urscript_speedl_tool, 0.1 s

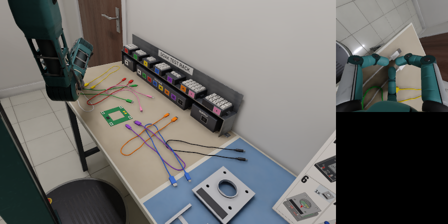R -456 530 885, -42 79 46, 46 -25 85, 17, tips 0 -17 136, 15 9 136, -14 8 136. Base. Camera 554, 6 60 80, 100 -9 0

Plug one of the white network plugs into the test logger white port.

speedl(in_tool([0.025, -0.003, 0.041, 0.15, 0.08, 0.17]), a=5)
rq_move(225)
set_thumb([0.000, 0.000, 0.000])
set_index([0.000, 0.000, 0.000])
set_middle([0.000, 0.000, 0.000])
set_base([0.000, 0.000, 0.00])
